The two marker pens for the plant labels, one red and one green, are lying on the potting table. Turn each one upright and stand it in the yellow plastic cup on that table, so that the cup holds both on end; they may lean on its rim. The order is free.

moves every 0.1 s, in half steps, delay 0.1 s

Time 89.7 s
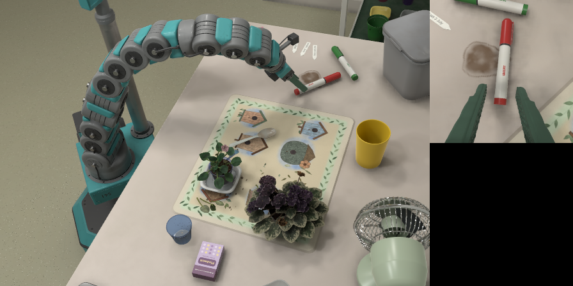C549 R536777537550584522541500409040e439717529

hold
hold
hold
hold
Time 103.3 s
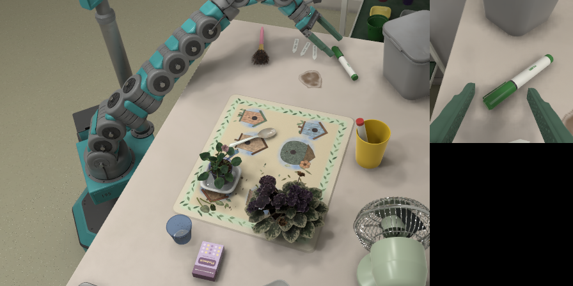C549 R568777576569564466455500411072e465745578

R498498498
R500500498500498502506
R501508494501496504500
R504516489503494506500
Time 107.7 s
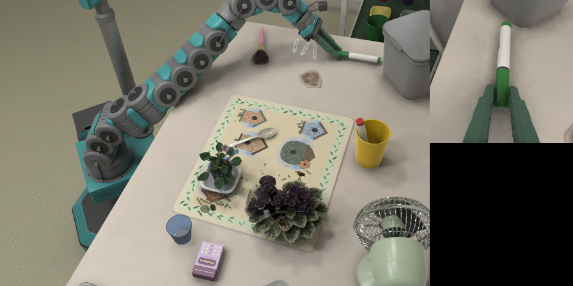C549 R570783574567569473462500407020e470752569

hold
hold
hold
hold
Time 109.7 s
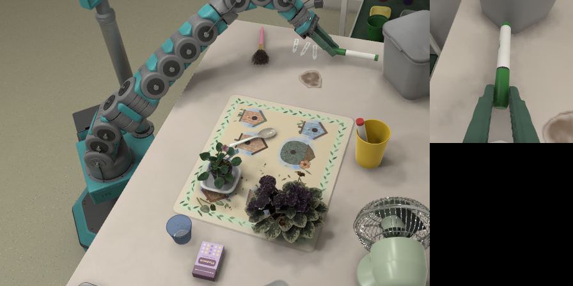C549 R566774569567569473460503408020e462740568

R483424434541548469500
R489434433549554463500
R494434432550554459500
R496440430552554459500
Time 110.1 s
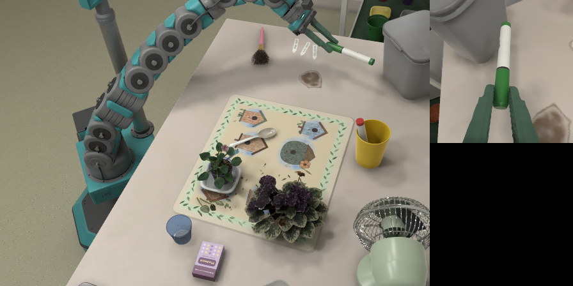C549 R562758555572562469437540433020e453729563

R498444427554552458500
R500444427553548456500
R501448423555546454500
R503450422557546454500
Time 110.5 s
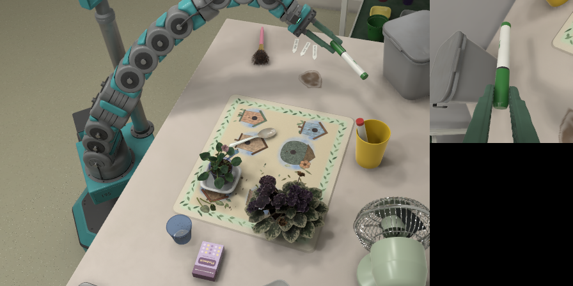C549 R562746539576553463439577484020e449724557

R503454420557544454500
R503456420557542452500
R503458420556540450500
R502462418558536449500
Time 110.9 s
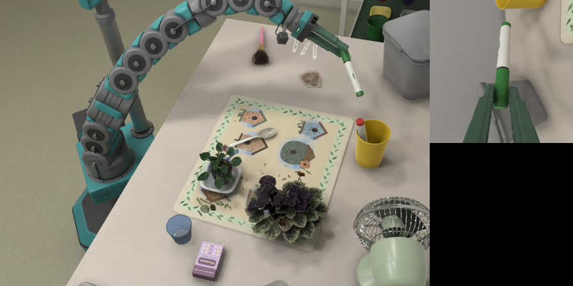C549 R563736522580543458473589537020e448721549

R502464416558534449500
R500466415558532448500
R502472415560530447500
R500476415558528448500
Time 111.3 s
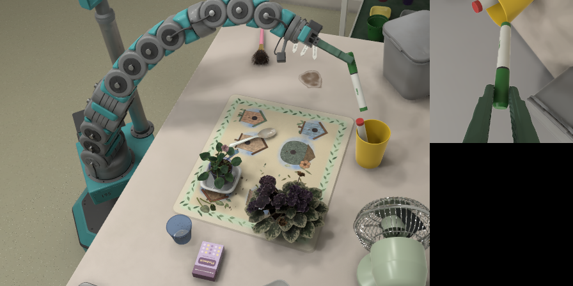C549 R564729503582532453518564575020e447721541

R496484419546522458500
R494486430533514468500
R493492448519508481500
R497496468507502493500
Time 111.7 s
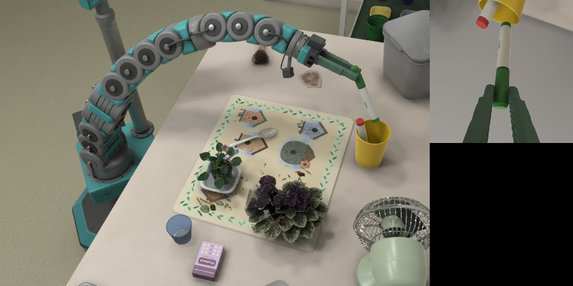C549 R564725486583523449546524586020e447722533

R498498486
R497500496
hold
hold
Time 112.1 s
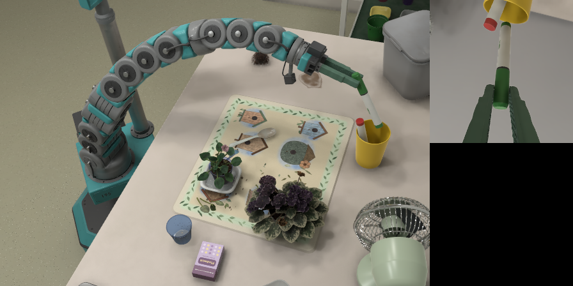C549 R564725481583522449547519586020e447722530

hold
hold
R496496503
R497496505
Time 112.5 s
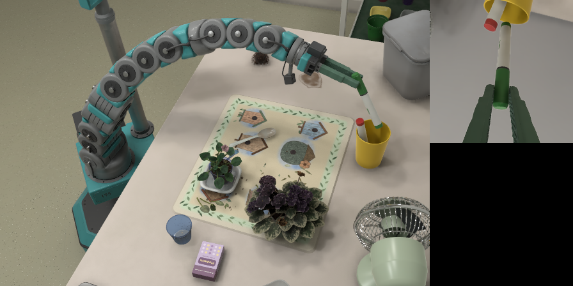C549 R564725481583522449547520586020e447722530

hold
hold
hold
hold
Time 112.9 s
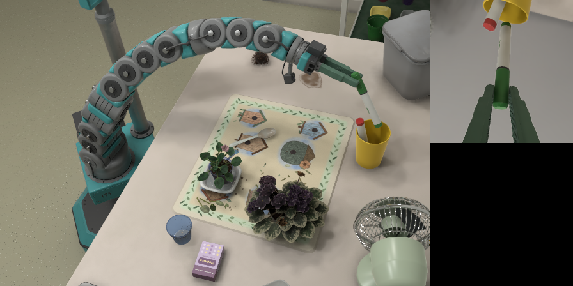C549 R564724482583522449547520586020e447722530

R498508500
R500524500502500502500
R509542494507500507500
R516554489511500514500
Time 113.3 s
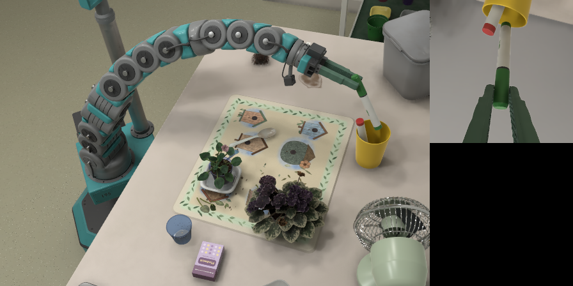C549 R564727482583523449547519586020e447722531

R522562484511500518500
R521560482511500516500
R519558483511500516500
R516546487508500513500
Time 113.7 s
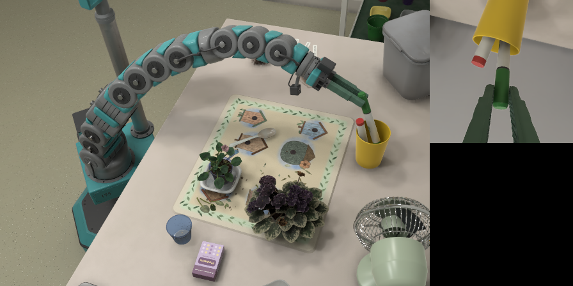C549 R569741478579537452545518587020e454727524

R510538488506502509500
R507528493503500506500
R502520498503500504500
R498512500502500502510
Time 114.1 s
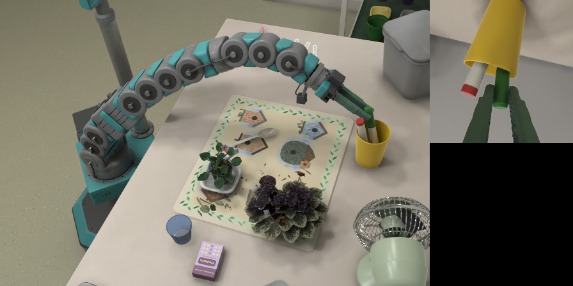C549 R573750476576546453544517588020e460732520

R498504500500500500509
hold
hold
hold
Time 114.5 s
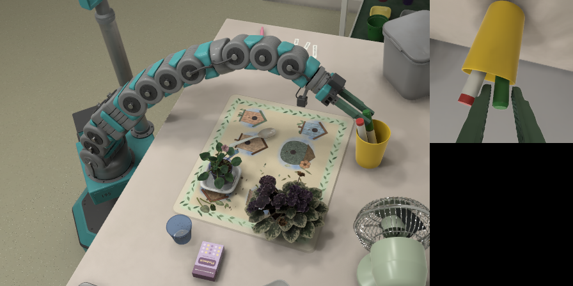C549 R573753476575547454544517588029e461732520

hold
hold
hold
R491490506
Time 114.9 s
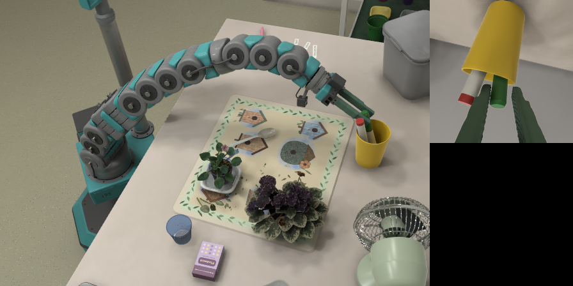C549 R573752475575546454544517588029e461732520

R484484511
R471472519
R462464525502500502500
R454462528506500509500
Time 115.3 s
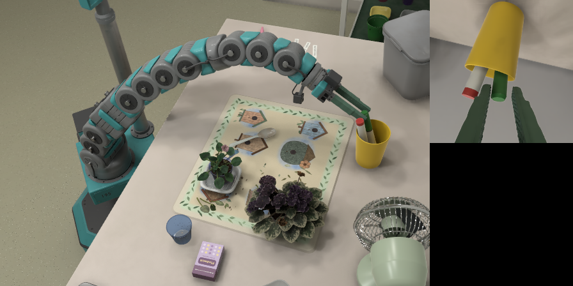C549 R569749478576546454544517588029e457729522

R452464528509500515500
R456466528509500515500
R464472524506500513500
R474484517
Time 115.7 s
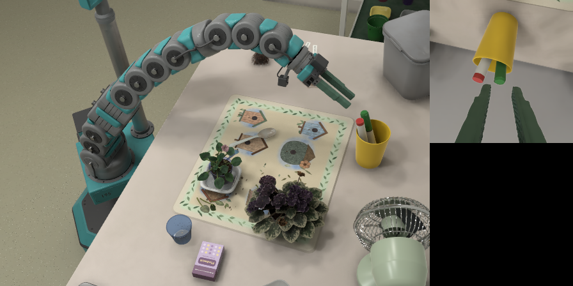C549 R560742483572555456542516589029e452722525

R485488509503500504500
R490492504
R496496501
hold
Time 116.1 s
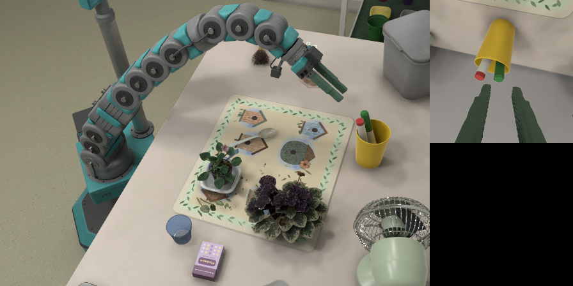C549 R556740486569558458542516590029e451721525

hold
hold
hold
hold
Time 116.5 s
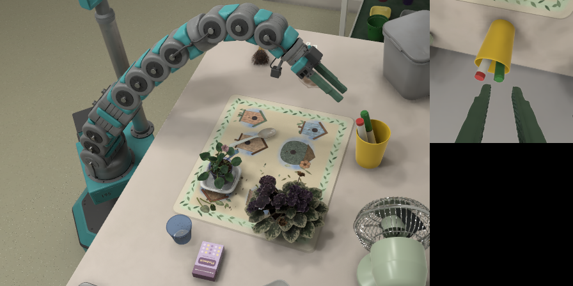C549 R556740486569558458542516590029e451721525

hold
hold
hold
hold
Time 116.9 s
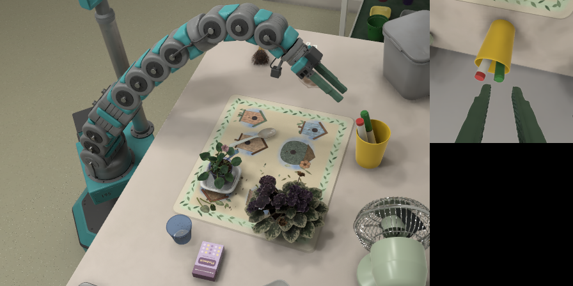C549 R556740486569558458542516590029e451721525

hold
hold
hold
hold
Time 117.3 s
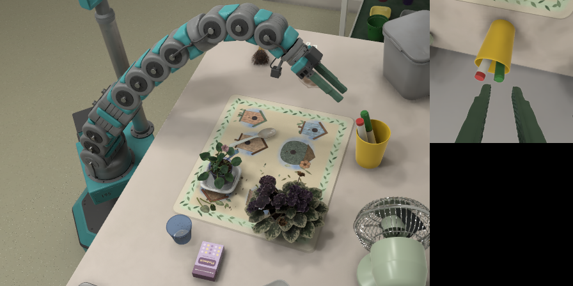C549 R556740486569558458542516590029e451721525

hold
hold
hold
hold
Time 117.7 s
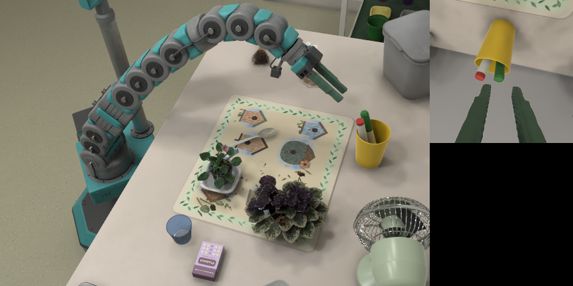C549 R556740486569558458542516590029e451721525

done
